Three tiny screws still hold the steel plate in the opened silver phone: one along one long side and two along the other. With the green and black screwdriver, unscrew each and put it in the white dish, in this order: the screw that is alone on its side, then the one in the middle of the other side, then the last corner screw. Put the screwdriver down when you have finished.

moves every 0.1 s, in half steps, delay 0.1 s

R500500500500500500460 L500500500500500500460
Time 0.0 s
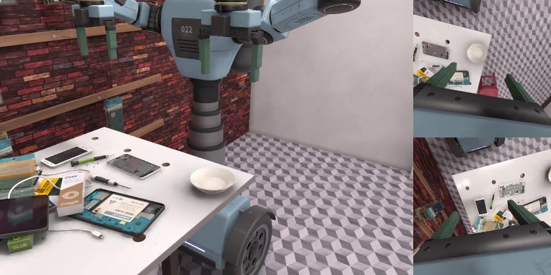C523 R426537484500600500581500441110e393495549 L512537425500600499581500442110e576496462

R499512506500514500460 L486506505500502500460
R498534514500536500460 L466514511500504500460
R496562525500566500460 L439526518500506500460
R496584535500592500460 L416536525500510500460
R498594541500606500469 L404542529500512500472e431494481
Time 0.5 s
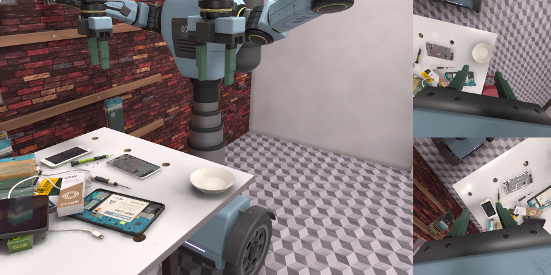C523 R425547488499600500555500417053e390497551 L503542428500600499579500439051e572495460

R500598540499612498500 L401542531500512500500e422494483
R522592526496608485500 L401542531500510500500e419498485
R552582503491600464500 L401544531501510502500e416504488
R574568490488596447500 L400544529501512502500e411510491
R584558482489592438500 L398544531501512502500e408514496
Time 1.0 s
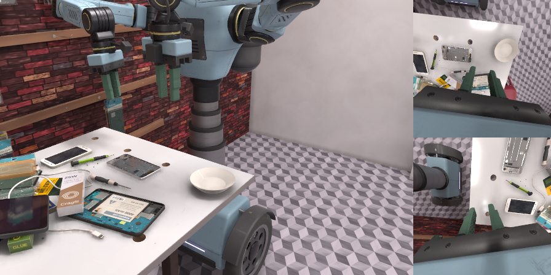C523 R433571493514599492462498407029e383507557 L476553436500600500572500431030e551495456

R586542481497590432500 L398542531498512501500e407516502
R583530481504586428500 L401542531498512501500e406518508
R575516484512580422500 L401542531501512502500
R569504489519572418500e488570531 L400544529501512502500
R562492494526566414500e492568533 L400544529498510501500
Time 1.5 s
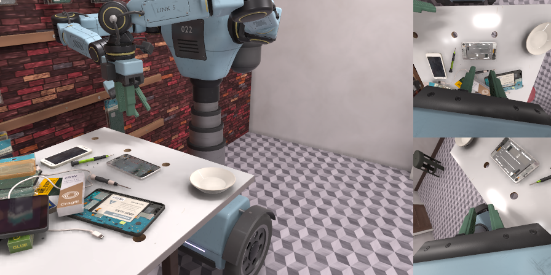C523 R454580489556575466418543461029e377526564 L449565445500600501564500423030e525500457

R556486498530560410500 L400542529498510501500
R546484505532548406500 L404542529498512501500
R537484510528534407500 L412544526500512500500
R526484515514522415500e533642575 L428546521500510500500
R514486519492510436500e551640579 L448552514
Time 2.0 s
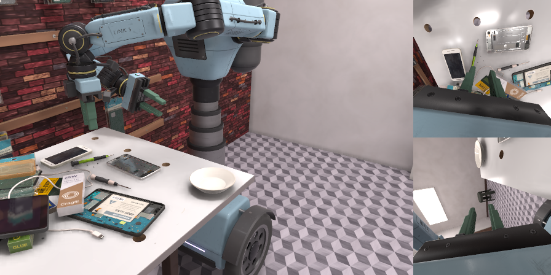C523 R468577490582528449473596509029e378550576 L424577453501600501556500417030e498511467

R504488519481504457500e556616568 L466558508498502501500
R500492510483500478500e536562538 L485566504
Re514520512 L496564501
R502500499499500498500 L500552497
R500500500 L502536499
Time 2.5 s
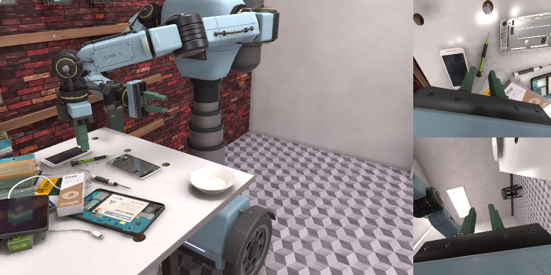C523 R469575493584500446500600500029e387572589 L417592455501600500554500416030e488523475

L500516500
hold
hold
L500510503500498500509
L501520504500494500500
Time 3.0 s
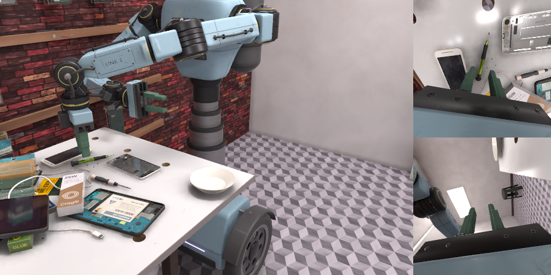C523 R469575493584500446500600500029e387572589 L417596454500600500555500416030e488526475

L501524504
L500520500
L500514500
hold
hold
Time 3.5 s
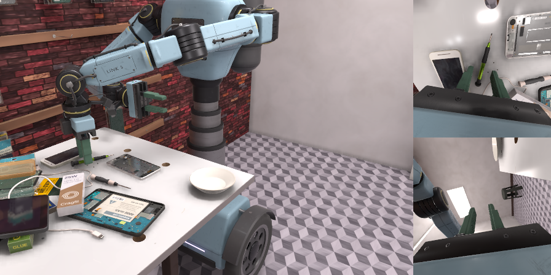C523 R469575493584500446500600500029e387572589 L418601455500600500557500418039e487529476

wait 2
L500502500
L500506500
L500508500
L500506500
L500504500
